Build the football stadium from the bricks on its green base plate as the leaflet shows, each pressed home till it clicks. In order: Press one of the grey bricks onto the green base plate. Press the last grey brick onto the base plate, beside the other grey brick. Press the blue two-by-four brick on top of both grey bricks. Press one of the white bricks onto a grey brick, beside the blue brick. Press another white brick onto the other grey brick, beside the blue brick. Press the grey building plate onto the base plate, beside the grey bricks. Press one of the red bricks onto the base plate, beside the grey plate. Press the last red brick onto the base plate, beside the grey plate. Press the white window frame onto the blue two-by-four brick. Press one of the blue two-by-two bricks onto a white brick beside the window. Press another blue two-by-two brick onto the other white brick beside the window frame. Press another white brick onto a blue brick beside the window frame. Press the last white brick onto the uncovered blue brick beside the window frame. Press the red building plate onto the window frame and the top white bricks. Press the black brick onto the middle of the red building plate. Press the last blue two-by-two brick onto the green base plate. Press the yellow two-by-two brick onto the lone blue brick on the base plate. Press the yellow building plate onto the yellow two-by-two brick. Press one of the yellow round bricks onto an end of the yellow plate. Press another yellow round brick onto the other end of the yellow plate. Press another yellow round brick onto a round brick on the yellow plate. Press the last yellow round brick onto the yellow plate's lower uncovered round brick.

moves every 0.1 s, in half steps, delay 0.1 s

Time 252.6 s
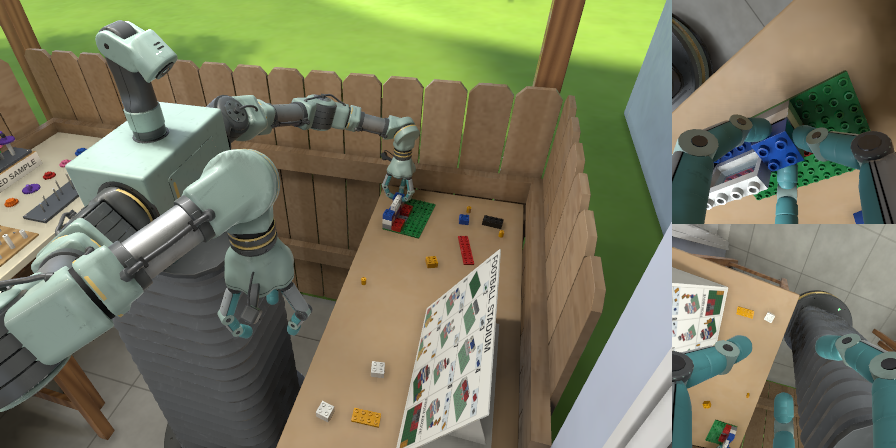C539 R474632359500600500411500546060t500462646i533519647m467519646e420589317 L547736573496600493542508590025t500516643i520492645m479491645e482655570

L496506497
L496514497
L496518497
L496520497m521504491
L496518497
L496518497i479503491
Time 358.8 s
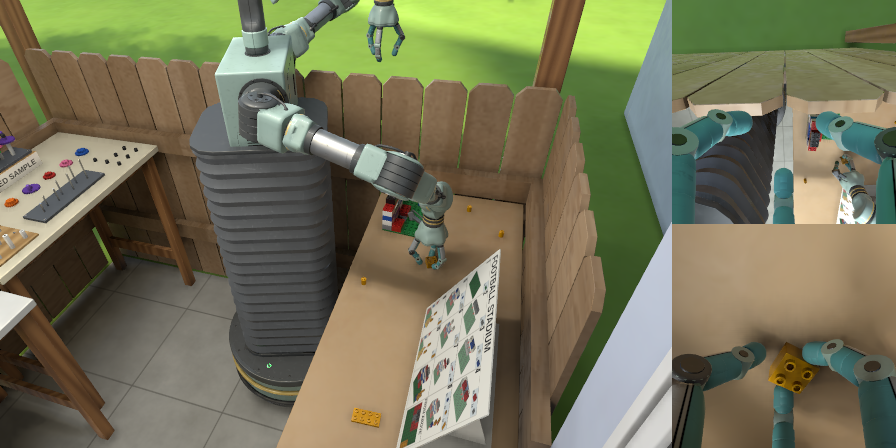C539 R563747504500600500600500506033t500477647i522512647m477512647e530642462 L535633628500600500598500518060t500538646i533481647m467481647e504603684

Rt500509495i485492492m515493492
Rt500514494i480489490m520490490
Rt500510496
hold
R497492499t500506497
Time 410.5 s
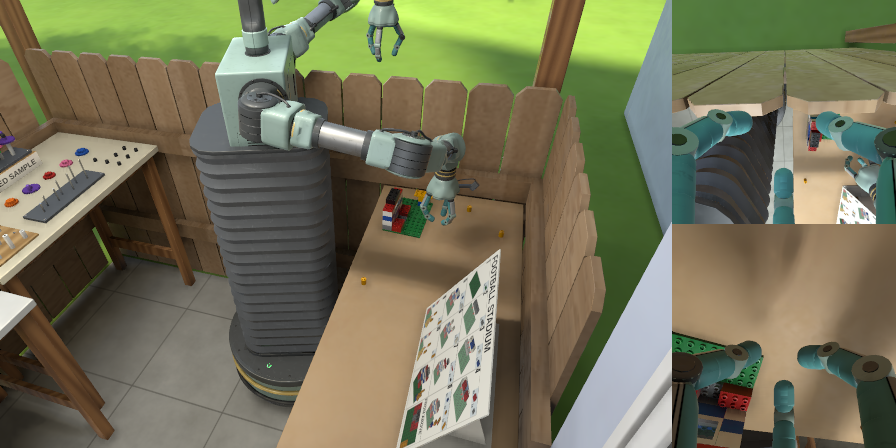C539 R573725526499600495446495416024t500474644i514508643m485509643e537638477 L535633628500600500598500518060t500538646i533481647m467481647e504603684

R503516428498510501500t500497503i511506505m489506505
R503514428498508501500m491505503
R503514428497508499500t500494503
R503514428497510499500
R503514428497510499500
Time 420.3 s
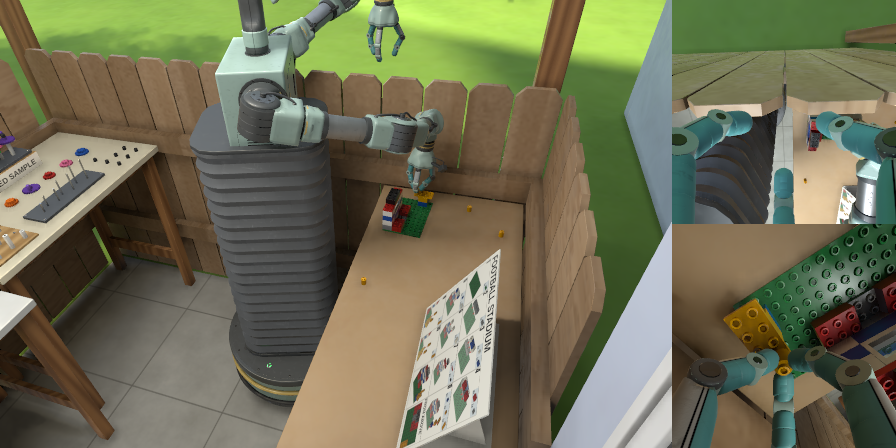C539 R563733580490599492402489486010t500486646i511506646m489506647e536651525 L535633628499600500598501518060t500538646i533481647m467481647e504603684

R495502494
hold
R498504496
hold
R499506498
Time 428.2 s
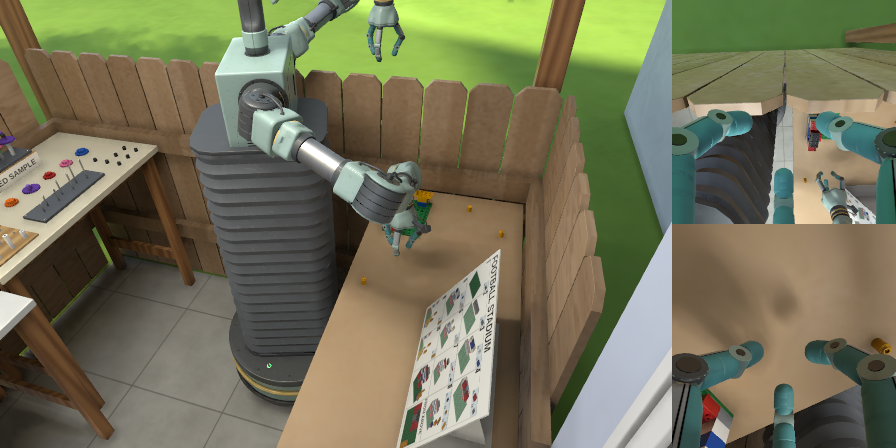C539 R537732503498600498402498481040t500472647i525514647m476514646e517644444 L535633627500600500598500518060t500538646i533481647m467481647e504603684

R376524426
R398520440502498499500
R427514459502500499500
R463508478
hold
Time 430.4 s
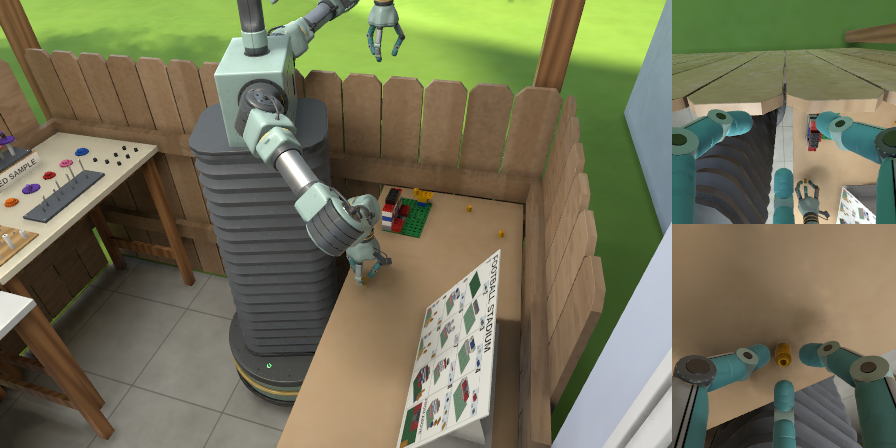C539 R513744487500600500402500478029t500478647i520511647m480512646e496649429 L535633627500600500598500518060t500538646i533481647m467481647e504603684

Rt500499500
hold
hold
hold
R499502498t500504500i496498500m503498500
R499502498500502500500i495498500m504498500
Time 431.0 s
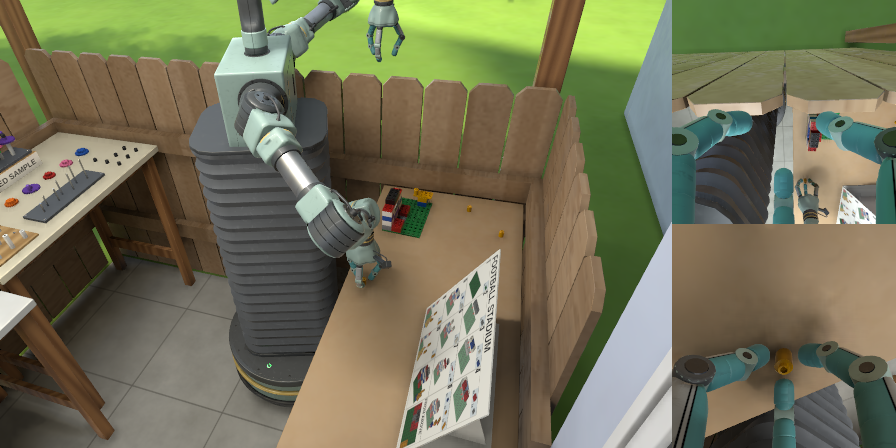C539 R513746487500600500402500478028t500478646i519511647m481511646e496651430 L535633627500600500598500518060t500538646i533481647m467481647e504603684

Rt500505500i495497500m504498500
Rt500505500i495497500m504497500
Rt500505500i495497500m504497500
Rt500505500i495497500m504497500
Rt500503500i498499500m502499500
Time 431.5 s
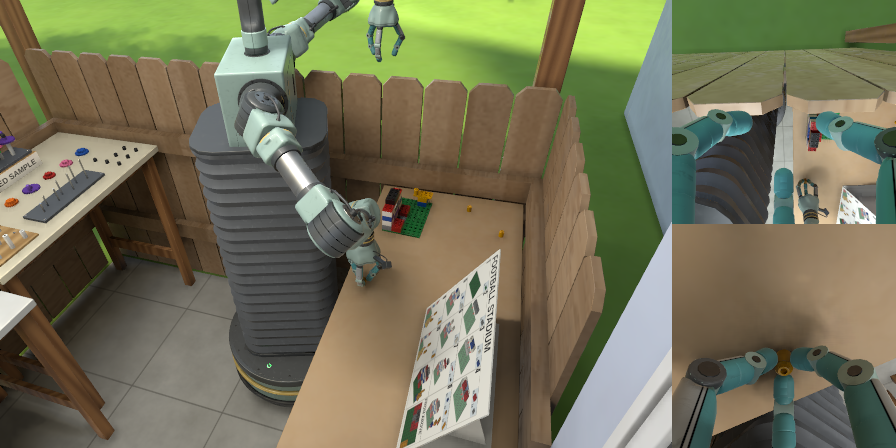C539 R513746487500600500402500479014t500485647i512507647m487508647e496650430 L535633627500600500598500518060t500538646i533481647m467481647e504603684

Rt500504498i493496496m506497497
Rt500509495i487493492m512493493
Rt500512493i483490489m517490489
Rm516491490
Ri485491490
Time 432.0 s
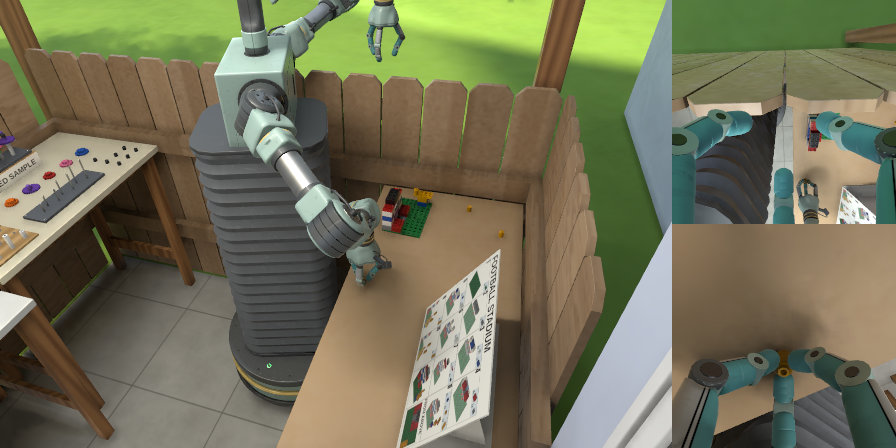C539 R513746487500600500402500479010t500487646i511506646m488507646e496650430 L535633627500600500598500518060t500538646i533481647m467481647e504603684

hold
R498502501
hold
R498500501
R497486499
R498470501e504476494
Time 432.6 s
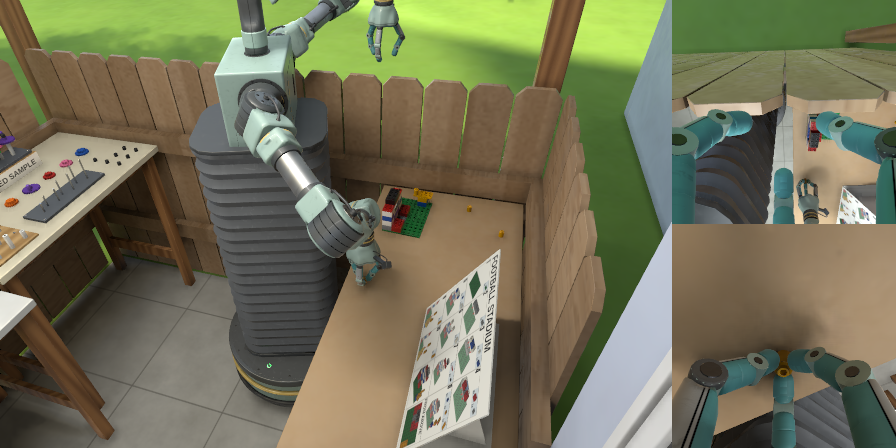C539 R513746487500600500402500479010t500487646i511506646m488507646e496651430 L535633627500600500598500518060t500538646i533481647m467481647e504603684

R498446501
R504432509500502500500
R524422537500508500500
R547426571500516500500
R569446602500522500500
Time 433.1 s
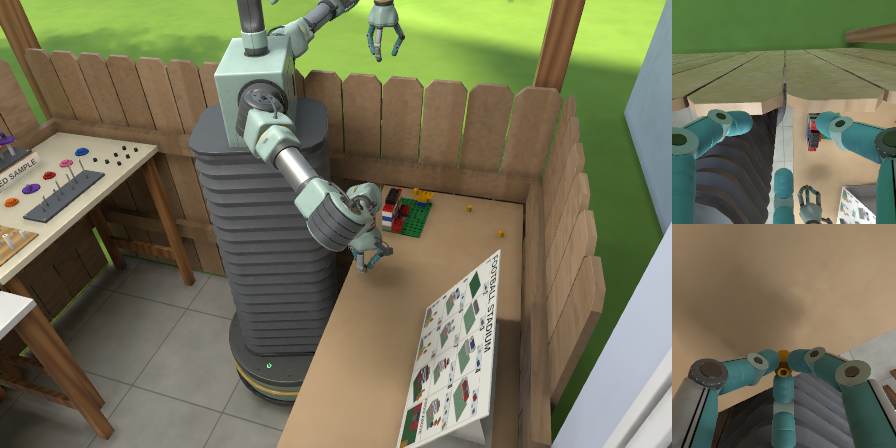C539 R515733490500600500402500481010t500487646i511506646m488507646e497645428 L535632627500600500598500518060t500538646i533481647m467481647e504603684

R579470618498524501500e615510596
R585490626498524501500e614514609
R586498628500524500500
R585500626500524500500
R582502625502524499500
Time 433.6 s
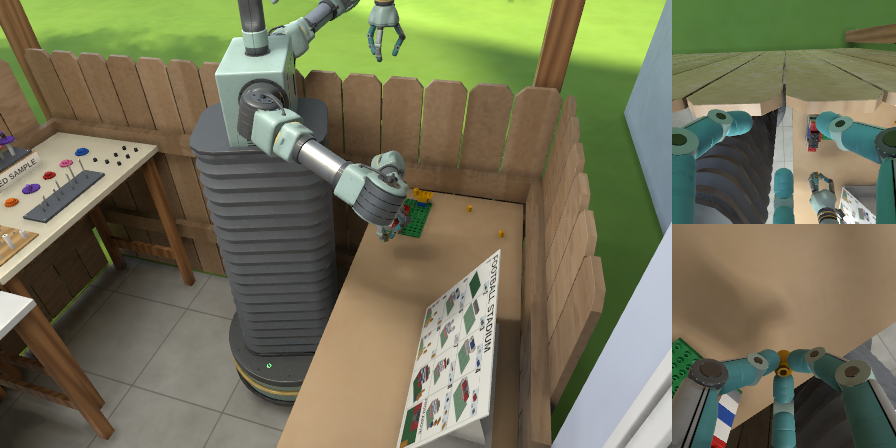C539 R533727515500600499400500499010t500487646i511506646m488507646e519646448 L535633628499600500598501518060t500538646i533481647m467481647e504603684

R582502625500522500500
R584502624502522499500
R584500624501522497500
R586500623501524497500
R584500624499524498500
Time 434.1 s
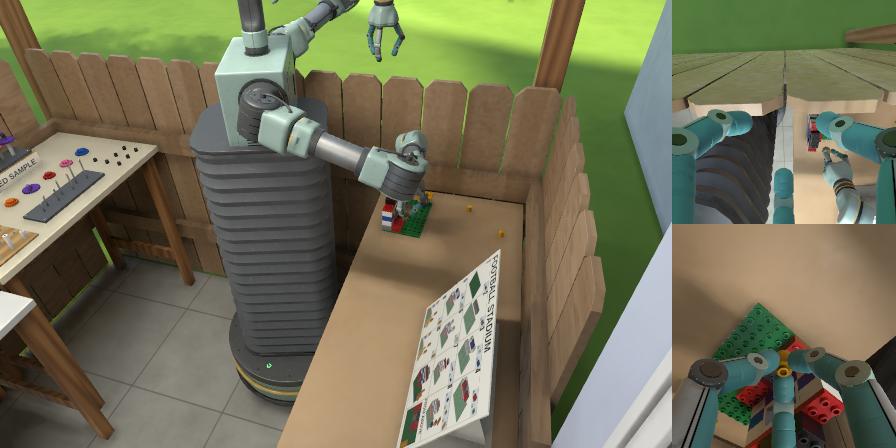C539 R551727543499600500401499516010t500487646i511506646m488507646e533651474 L535633628500600500598500518060t500538646i533481647m467481647e504603684

R586502623499524498500
R583506622501524497500
R580510617501522497500
R560518589502516499500
R538522555501510497500
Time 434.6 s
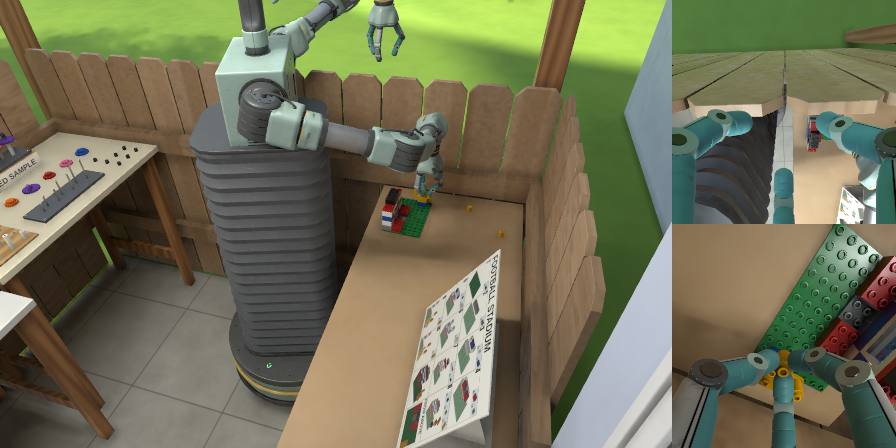C539 R570728570499600499406499534010t500487646i511506646m488507646e538653506 L535633628500600500598500518060t500538646i533481647m467481647e504603684

R515520522
R504512505
hold
hold
hold
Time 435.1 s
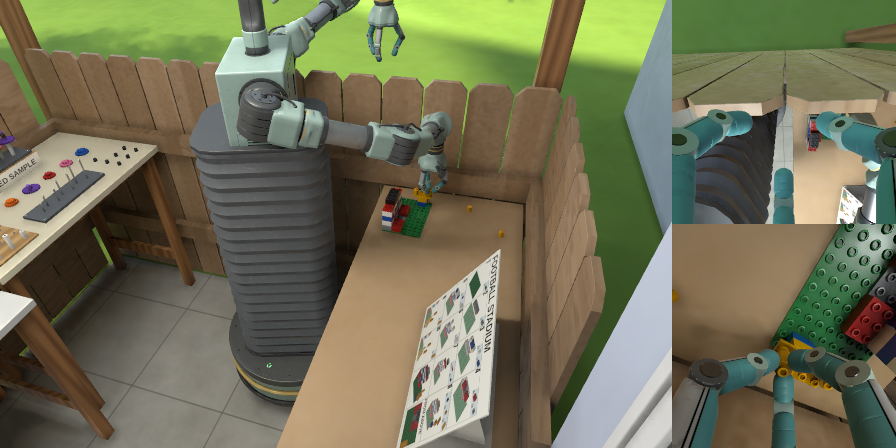C539 R573731575500600500407500536010t500487646i511506646m488507646e537654517 L535633628500600500598500518060t500538646i533481647m467481647e504602684

hold
hold
hold
R497500495
hold
hold
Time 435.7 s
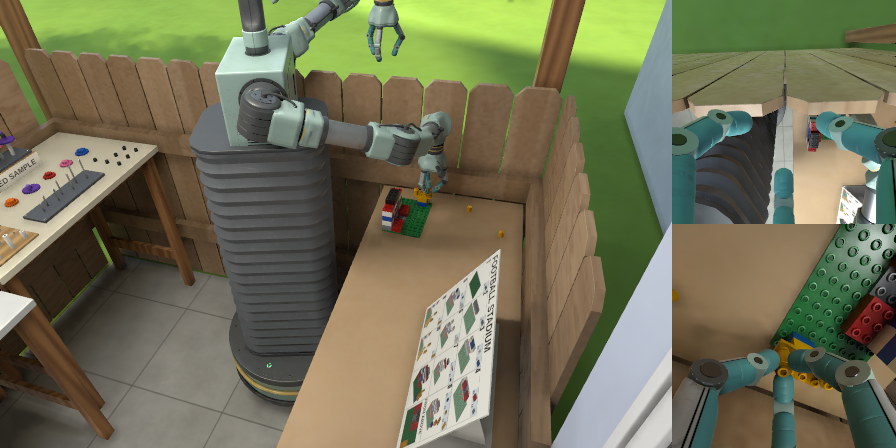C539 R573731575500600500407500536010t500487646i511506646m488507646e537654517 L535633628500600500598500518060t500538646i533481647m467481647e504602684

hold
R497504499
R495510498i486492491
hold
R495508498
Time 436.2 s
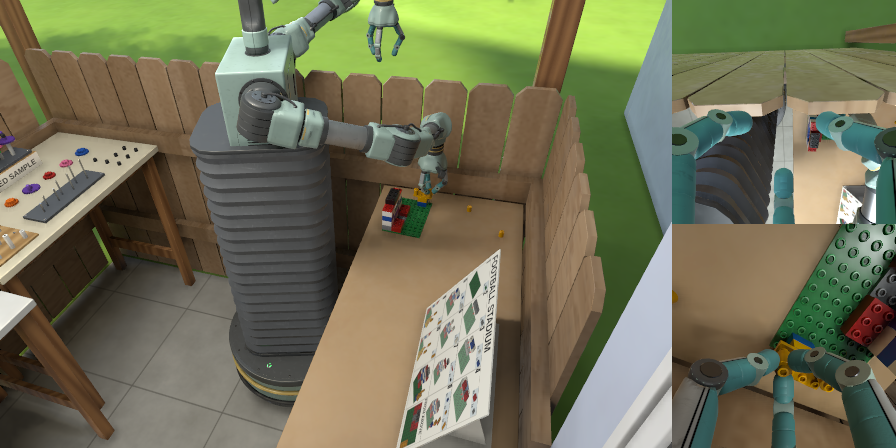C539 R573732575500600500407500536010t500487646i511506646m488507646e537655517 L535633628500600500598500518060t500538646i533481647m467481647e504602684

R498504496
R500504496
R502504495
R503504496501500502500
R502504499
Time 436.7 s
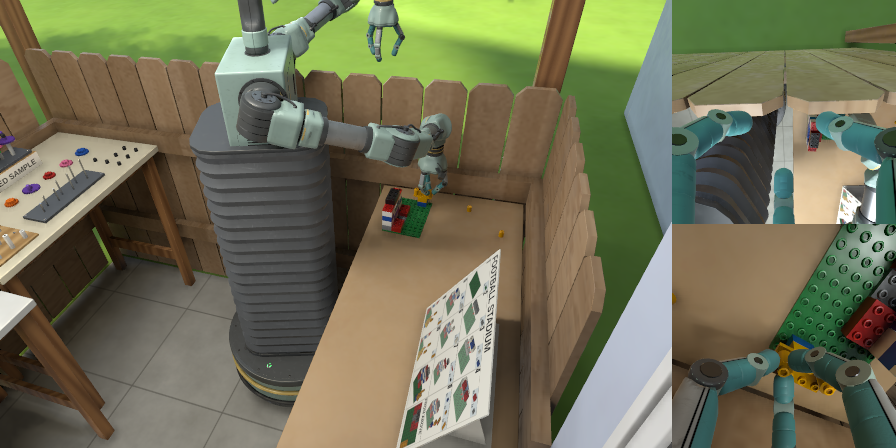C539 R573732574500600500407500536010t500487646i511506646m488507646e537655517 L535633628500600500598500518060t500538646i533481647m467481647e504602684

R499502503
R496502502
R494502501
R492502497
hold
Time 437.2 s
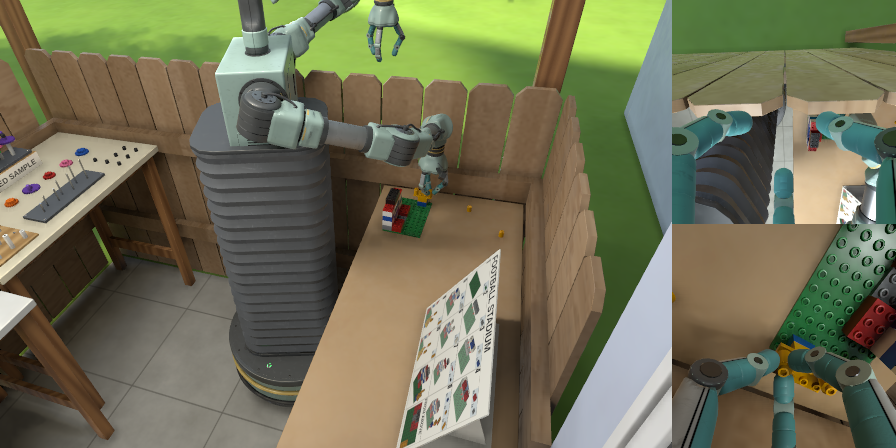C539 R573733575499600500407499536010t500487646i511506646m488507646e536655518 L535633628500600500598500518060t500538646i533481647m467481647e504602684

R496502495
hold
R500504496
hold
hold
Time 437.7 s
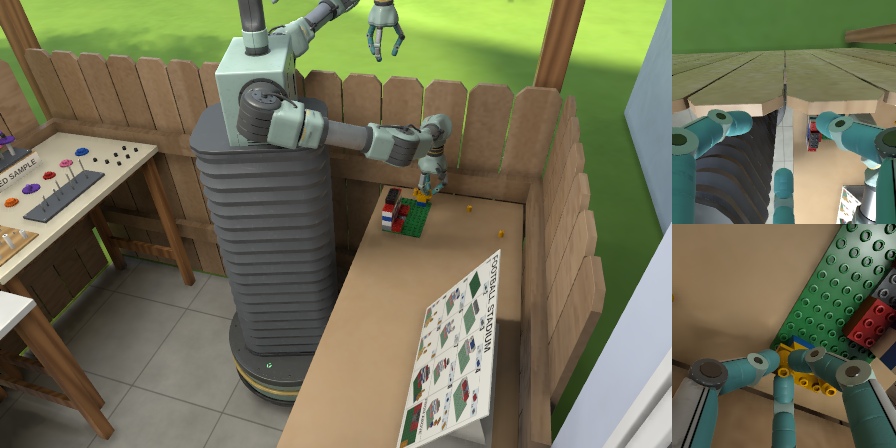C539 R573733575499600500407499536010t500487646i511506646m488507646e536655517 L535633628500600500598500518060t500538646i533481647m467481647e504602684

R498504496
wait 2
R498506496
R498510496
hold
R498508496
R498508496
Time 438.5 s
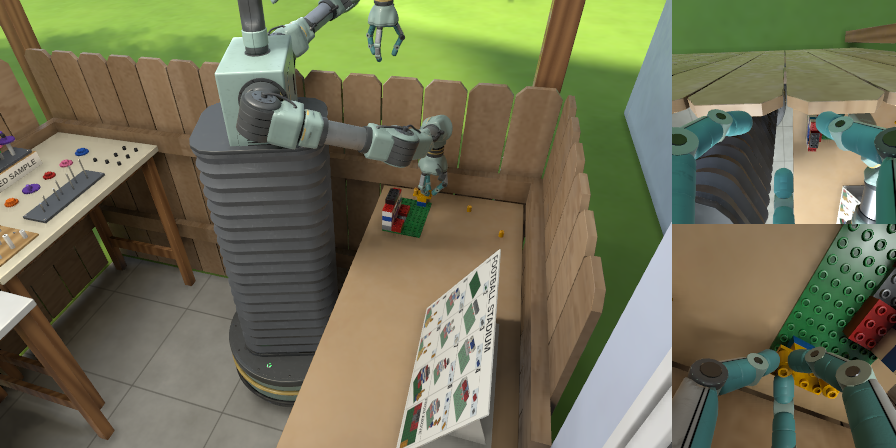C539 R573734575499600500407499536010t500487646i511506646m488507646e536656518 L535633628500600500598500518060t500538646i533481647m467481647e504602684

hold
R498510496
hold
hold
hold
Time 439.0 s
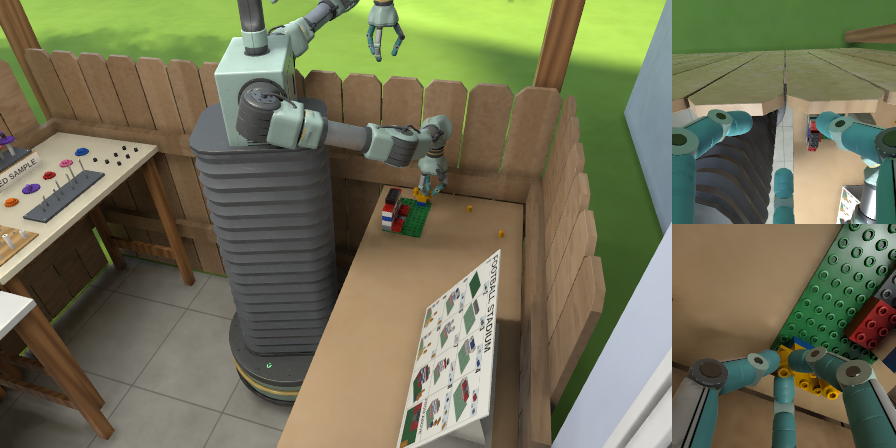C539 R573734575499600500407499536010t500487646i511506646m488507646e536656518 L535633628500600500598500518060t500538646i533481647m467481647e504602684

R498502496t500506497i493496496m508495495
Rt500501500i499500500m501500500
Rt500499500i501501500m499501500
Rt500497500i502501500m498501500
R496502497t500496500i503501500m497501500
R496498497t500491500i508504500m493504500
Rt500489500i511506500m490506500
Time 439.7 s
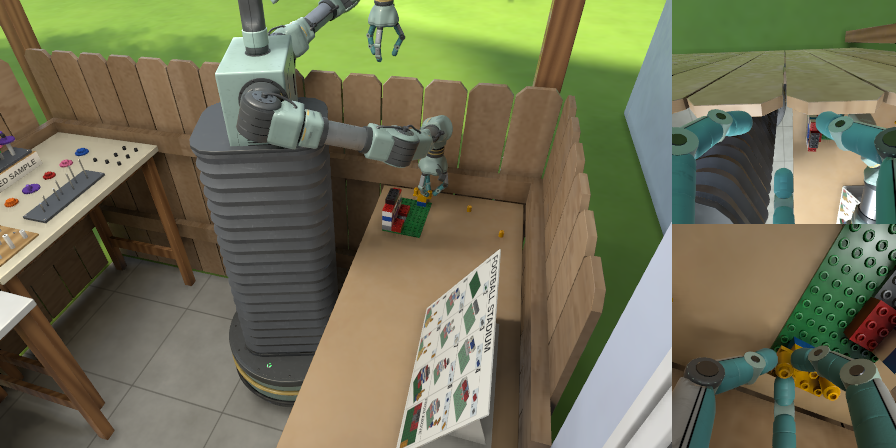C539 R573734575499600500407499536016t500484646i513508646m486509646e536656518 L535633628500600500598500518060t500538646i533481647m467481647e504603684

R496492497t500491500m492505500
R496478497
R496462495t500498501
R490450485502502499500
R481448465500508500500t500499500
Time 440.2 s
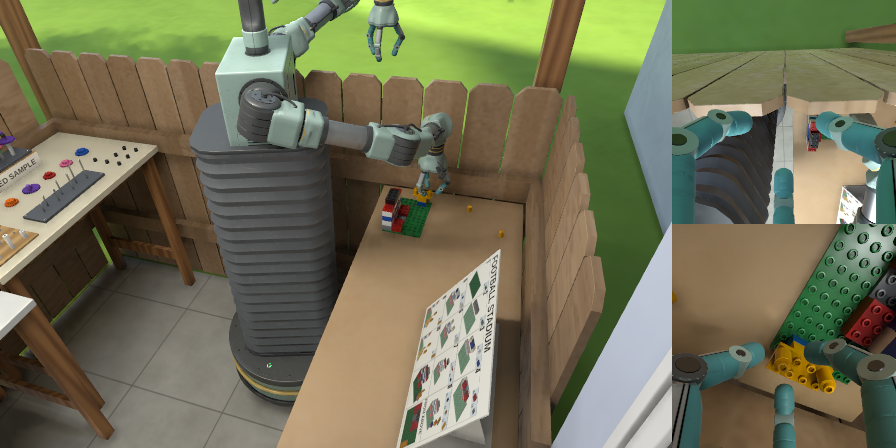C539 R573731574499600500407500536039t500473646i524514646m476514646e537654516 L535633628500600500598500518060t500538646i533481647m467481647e504602684

R464460424500532500500
R446472388500556500500
R434488363500576500500
R431494356500580500500
R429500357501582502500
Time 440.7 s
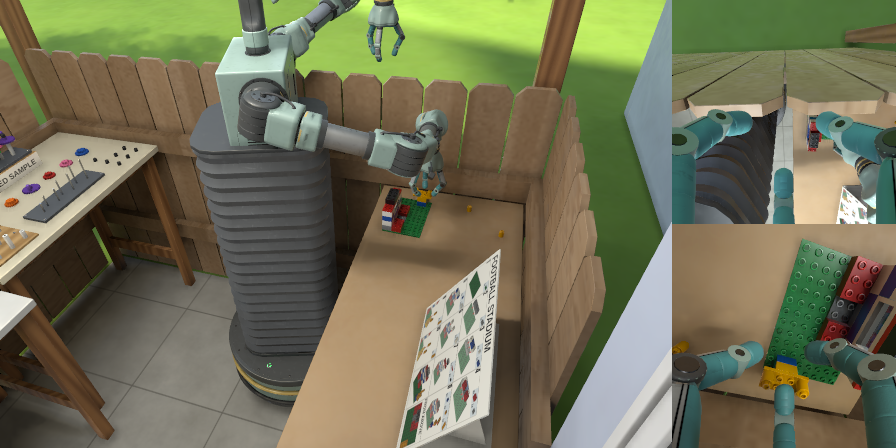C539 R566722558501600500420500560040t500472646i524514646m476514646e538651494 L535633628500600500598500518060t500538646i533481647m467481647e504602684

R430502358501582502500
R431502360499582503500
R433502359498582501500
R432502358498582501500
R431502356500582500500
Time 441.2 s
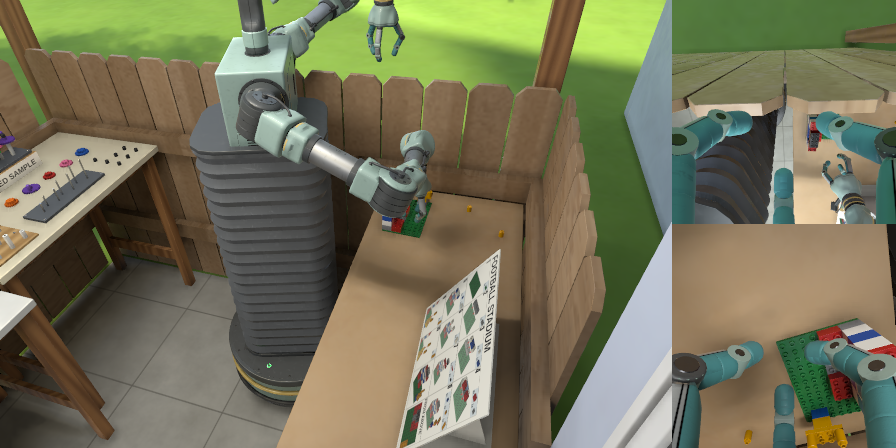C539 R551722528500600500469500595040t500472646i524514646m476514646e526655462 L535633628500600500598500518060t500538646i533481647m467481647e504603684

R432502358500582500500
R434502363500578500500
R445502391500558500500
R461500423500534500500
R479500461
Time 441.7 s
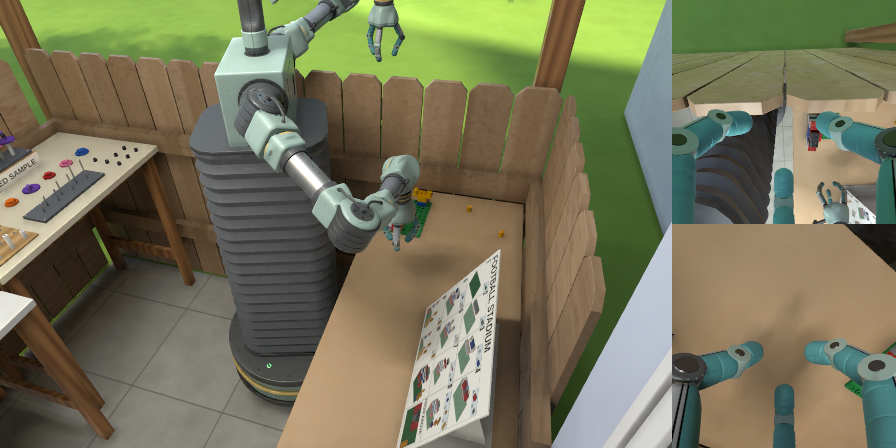C539 R537722497501600500527500596040t500472646i524514646m476514646e503655436 L535632627500600500598500518060t500538646i533481647m467481647e504603684

hold
hold
hold
R498502501
hold
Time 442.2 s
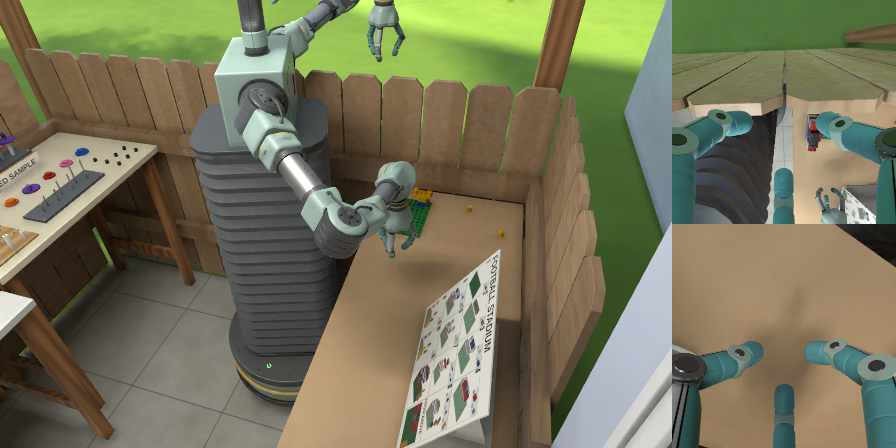C539 R535722493501600500533500595040t500472646i524514646m476514646e499654433 L535633628499600500598501518060t500538646i533481647m467481647e504603684

hold
hold
R498502501
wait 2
R498502501 B501500505
B502499518
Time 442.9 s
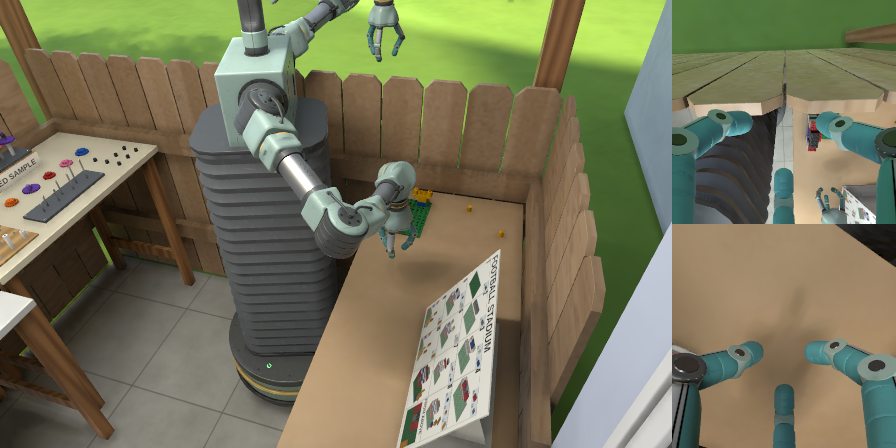C539 R535722493501600500532500595040t500472646i524514646m476514646e499654433 L535633627500600500598500518060t500538646i533481647m467481647e504603684

B505498536
B507497553
B509497564
B510497567
B509497562
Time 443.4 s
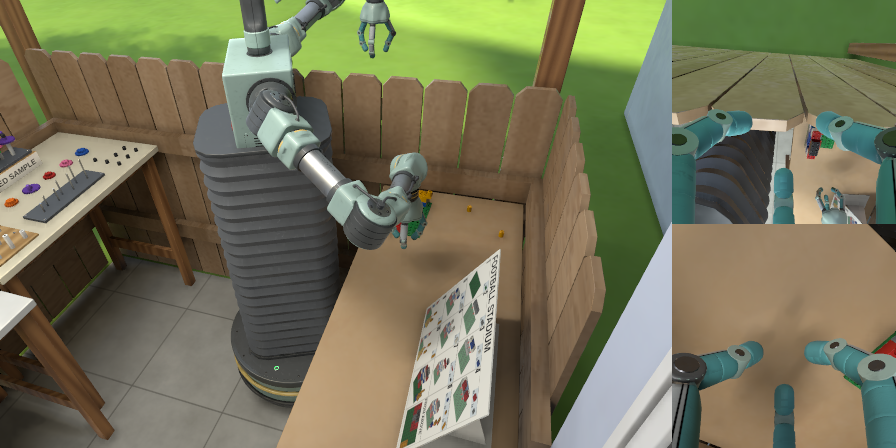C539 R545722505501600500520500598040t500472646i524514646m476514646e517654441 L528632638500600500595500531060t500538646i533481647m467481647e490603690

B507498550
B504498532
R494500496500500500500 B502499516
B502498517
B504497532
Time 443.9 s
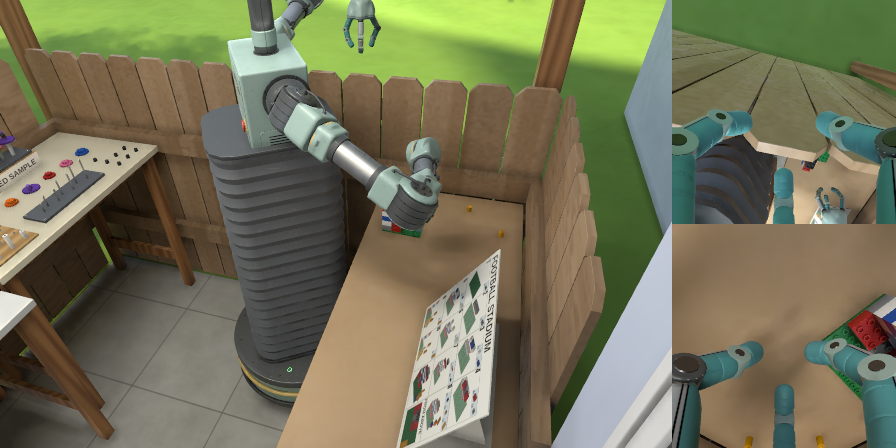C539 R555722520501600500505500600040t500472646i524514646m476514646e537654452 L518633650500600500589500545060t500538646i533481647m467481647e473603695

B506495550
B507495562
B508494566
B508494562
B507495551
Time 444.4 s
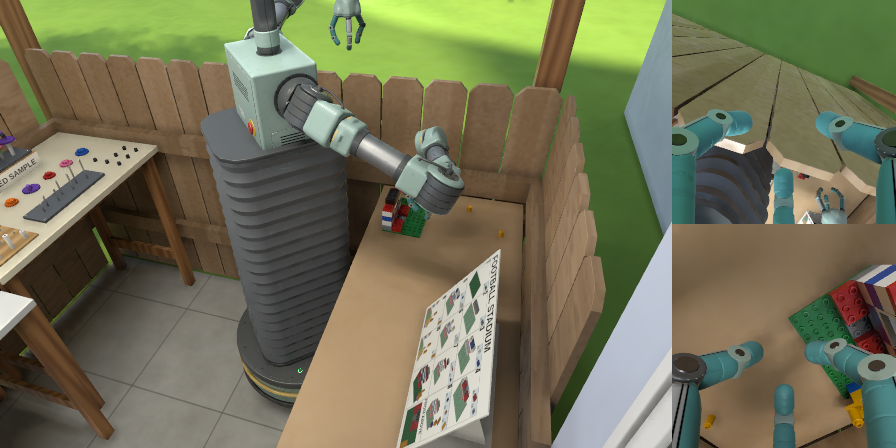C539 R563722537500600500488500599040t500472646i524514646m476514646e557654468 L505633659499600500581501559060t500538646i533481647m467481647e453603696

B504497534
hold
hold
hold
hold
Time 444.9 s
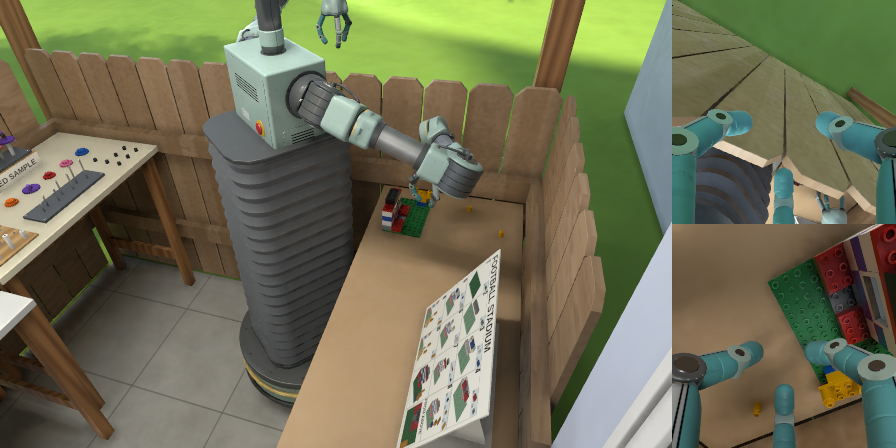C539 R567722549500600500478500598040t500472646i524514646m476514646e567654479 L497633664500600500574500567060t500538646i533481647m467481647e441603696

hold
R526508494
R553514486
R593524476
R616530469
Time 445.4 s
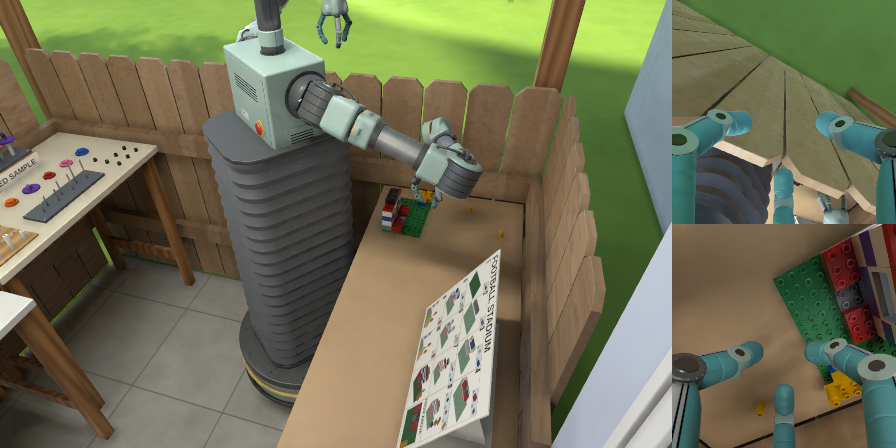C539 R571723548500600500478500598040t500472646i524514646m476514646e567654478 L497633664500600500574500567060t500538646i533481647m467481647e441603696

R634534465
R639536462
R638536465
R639534467
R637534467
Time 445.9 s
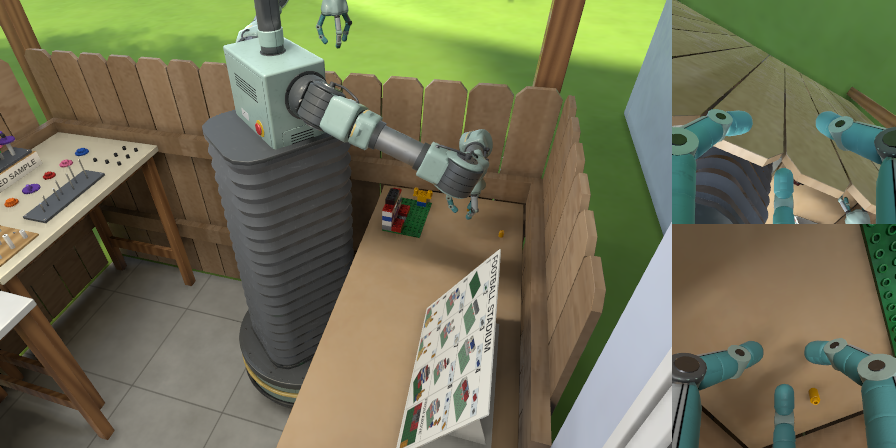C539 R598730541499600500478500598040t500472646i524514646m476514646e568654479 L497633663500600500574500567060t500538646i533481647m467481647e441603696

R633532467499500498500
R606528471
R575518480
R535510490
R513504496
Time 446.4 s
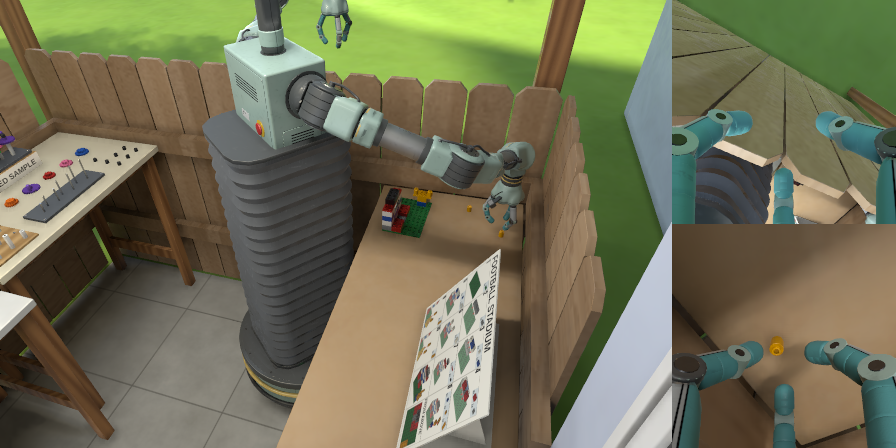C539 R625736534499600500478500598040t500472646i524514646m476514646e572656492 L497633664500600500574500567060t500538646i533481647m467481647e441603696

hold
hold
hold
hold
hold
R498500501
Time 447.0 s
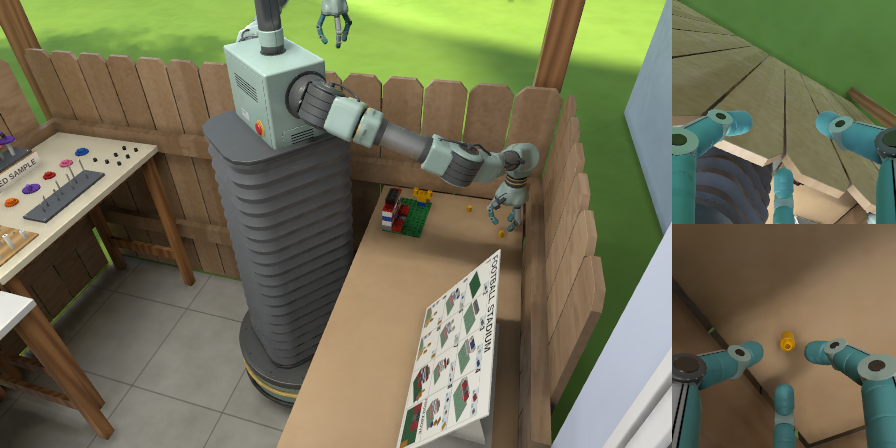C539 R627737534500600500478500598040t500472646i524514646m476514646e572656494 L497633664500600500574500567060t500538646i533481647m467481647e441603696

R496500502
hold
hold
hold
R495522498t500503500i497498500m503498500
R490542498t500504500i496498500
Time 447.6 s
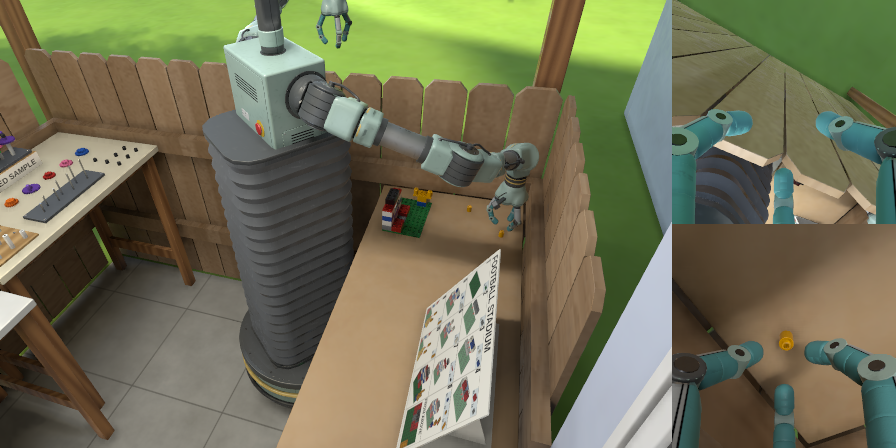C539 R627737534500600500478500598040t500472646i524514646m476514646e572656494 L497633664500600500574500567060t500538646i533481647m467481647e441603696

R488552499t500504500m503498500
R491544500t500499500i499500500m500499500
R497528499t500503499i495497498m505497498
R497518499t500502500i498499500m502499500
Rt500504499i496497499m504498499
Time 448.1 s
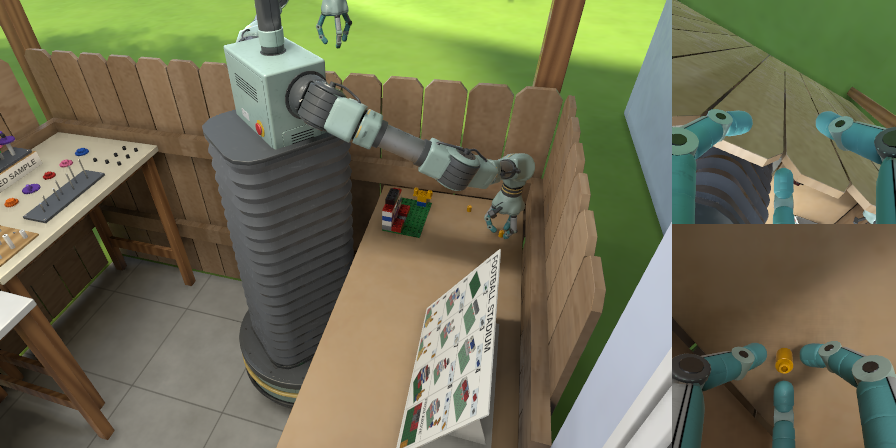C539 R626745534500600500478500598030t500476646i519511646m481511645e571661497 L497633664500600500574500567060t500538646i533481647m467481647e441603696

Rt500508497i491495496m509495496
Rt500501500i499499500m501499500
Rt500504499i495497498m505497498
Rt500496502i506503503m495503503
Rt500497502
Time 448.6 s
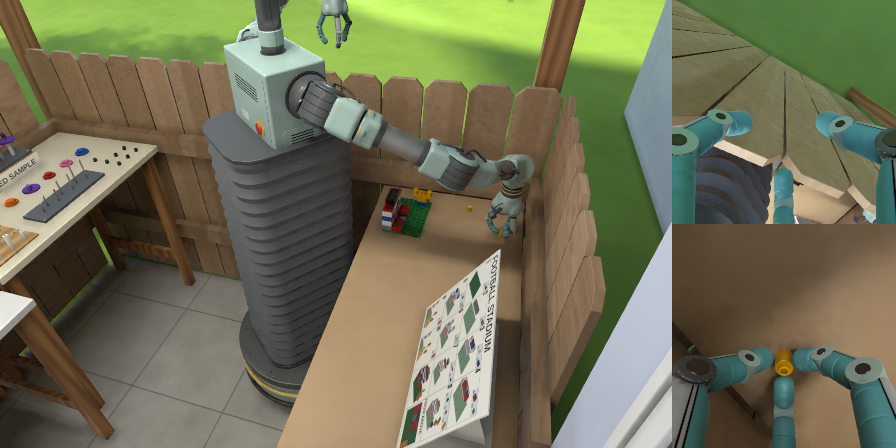C539 R625746534500600500478500598017t500482645i514508644m486508644e571661497 L497633664500600500574500567060t500538646i533481647m467481647e441603696

hold
Rt500503501i498499501m502499501
R497502499501502502500t500505500
Rt500505500i496498500m504498500
Rt500505500i495498500m504498500
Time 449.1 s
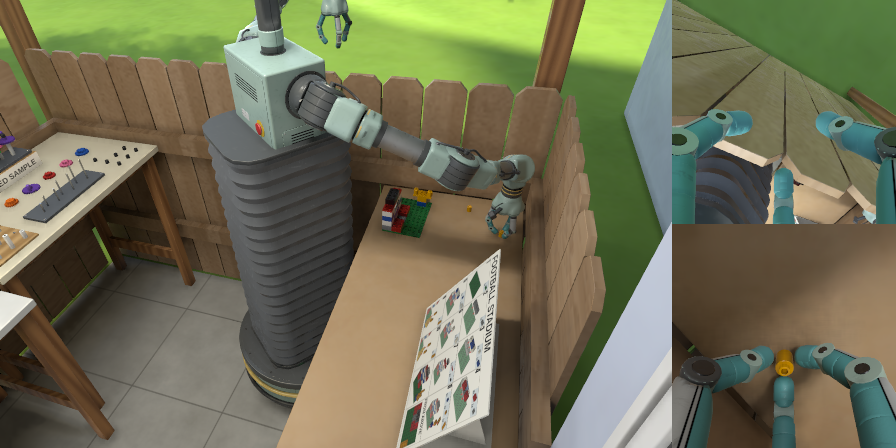C539 R625746534500600500479500598020t500482647i516509647m484509647e571661497 L497633664500600500574500567060t500538646i533481647m467481647e441603696

R498500501t500505500i495498500m504498500
Rt500505500i496497500m504498500
Rt500501500i499499500m501499500
Rt500505497i493496496m507496496
Rt500510494i487492492m513492492
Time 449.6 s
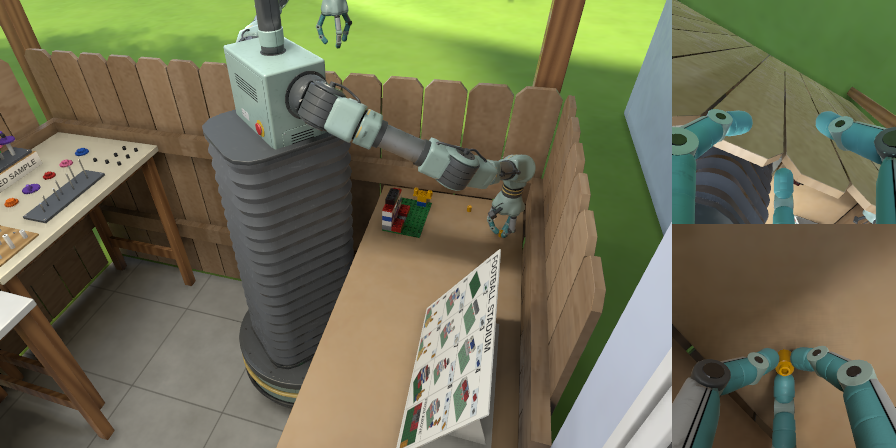C539 R626746534499600500479500598013t500486647i513508647m487508647e571661498 L497633664500600500574500567060t500538646i533481647m467481647e441603696

Rt500513492i483490489m516490489
Rt500512493i484491490m516491490
Rt500512494m515491491
hold
hold
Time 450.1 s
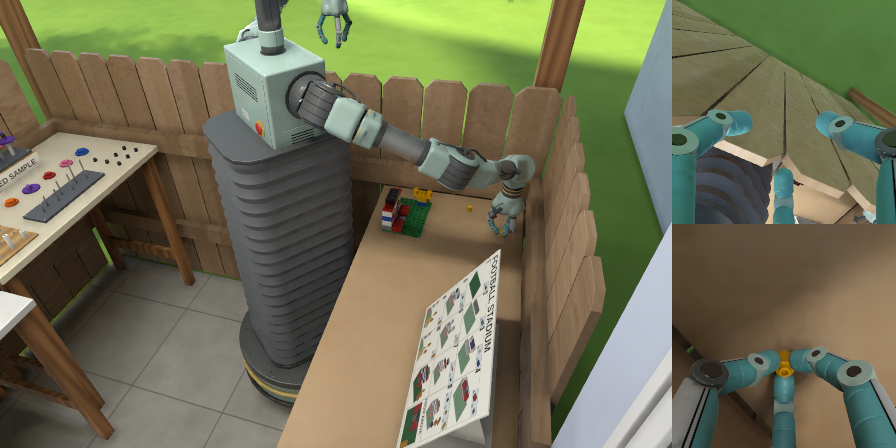C539 R626746534499600500479500598010t500488646i511507646m488507646e571661498 L497633664500600500574500567060t500538646i533481647m467481647e441603696

R497484499
R496468500
R484450508500496500500
R464444522500488500500
R429446547500460500500
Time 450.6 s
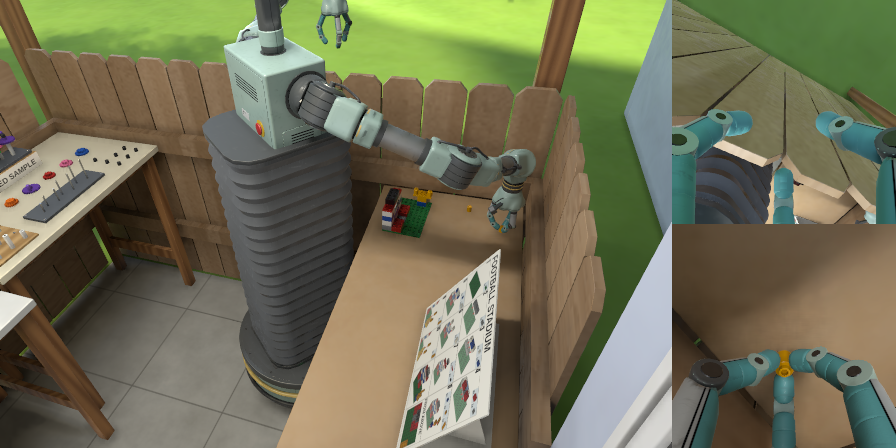C539 R624740535499600500478500598010t500488646i511507646m488507646e571659495 L497633664500600500574500567060t500538646i533481647m467481647e441603696

R399452571500432500500
R373462587500412500500
R366466591500406500500
R364470592500404500500
R364474592500402500500
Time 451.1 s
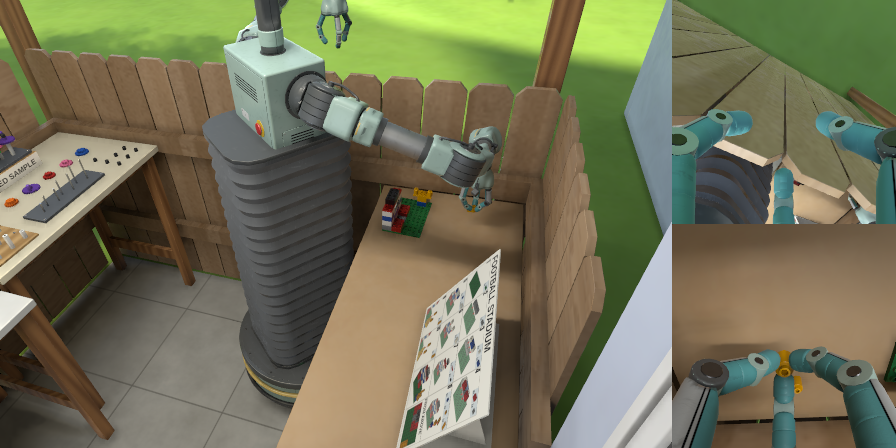C539 R602731551500600500431500573010t500488646i511507646m488507646e572654489 L497633664500600500574500567060t500538646i533481647m467481647e441603696

R365474593501404502500
R365476593501404502500
R365476593500404500500e522486587
R370482589500408500500e519486595
R400496568500432500500
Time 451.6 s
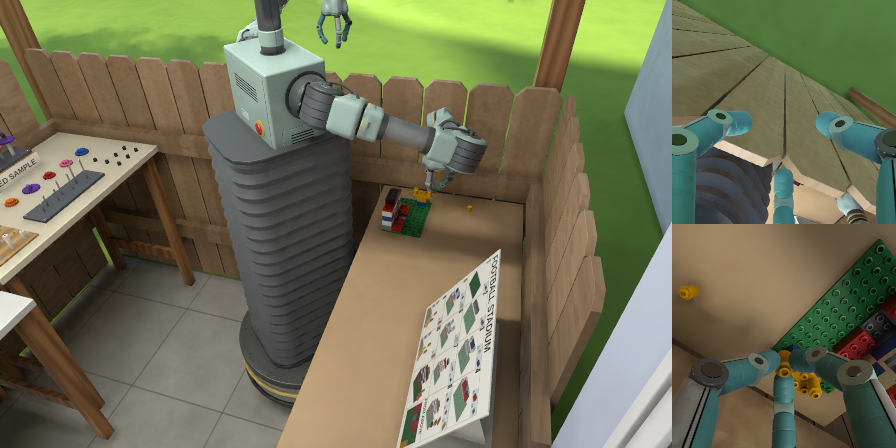C539 R573725571501600500400501508010t500488646i511507646m488507646e575652500 L497633664500600500574500567060t500538646i533481647m467481647e441603696

R434510543501460502500
R469516519
R487512504
R497504499500500500500
hold
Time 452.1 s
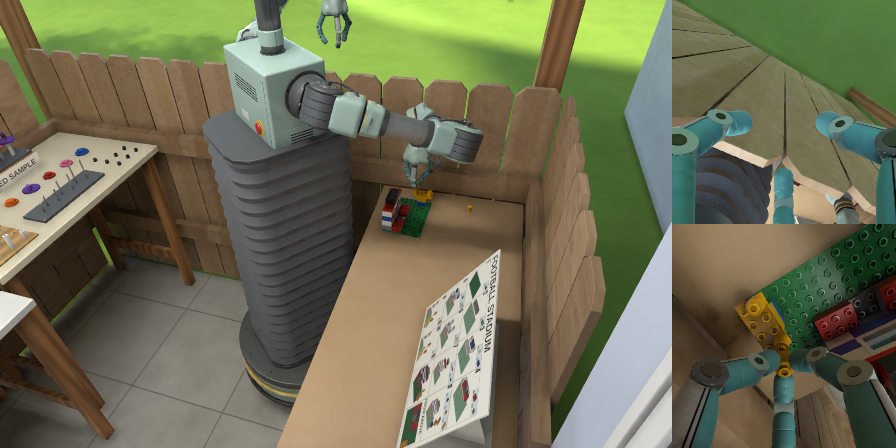C539 R561726579500600500401500483010t500488646i511507646m488507646e576652512 L497633664500600500574500567060t500538646i533481647m467481647e441603696

hold
R499502498
hold
R498502496
R500502496
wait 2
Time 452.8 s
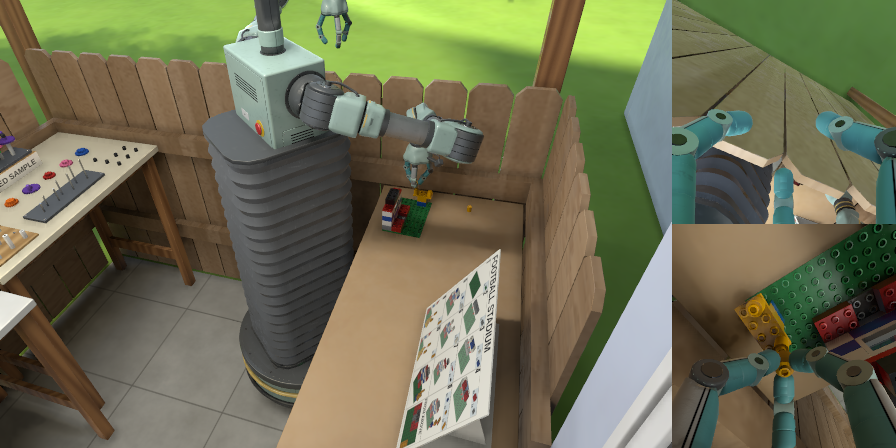C539 R561726579500600500401500483010t500488646i511507646m488507646e576652512 L497633664500600500574500567060t500538646i533481647m467481647e441603696

hold
R499508498
R500512500501500502500
R500514500
hold
R501504497
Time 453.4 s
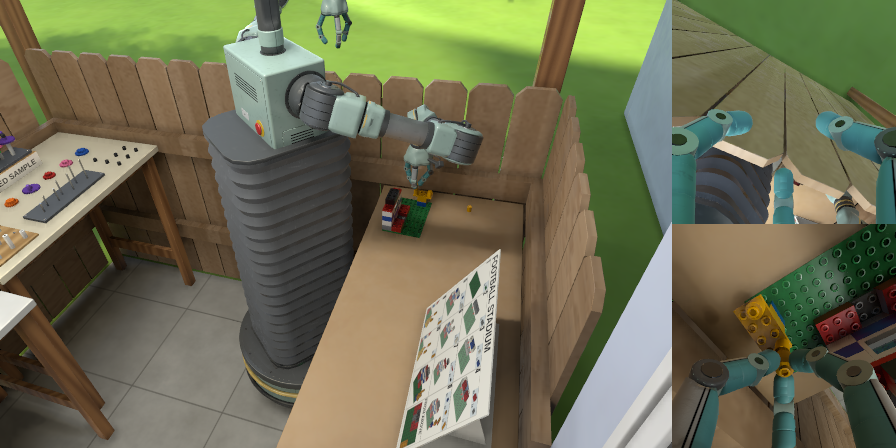C539 R562728579500600500401500484010t500488646i511507646m488507646e576653512 L497633664500600500574500567060t500538646i533481647m467481647e441603696

R503504496
R504504498
hold
R501504502
R499504503
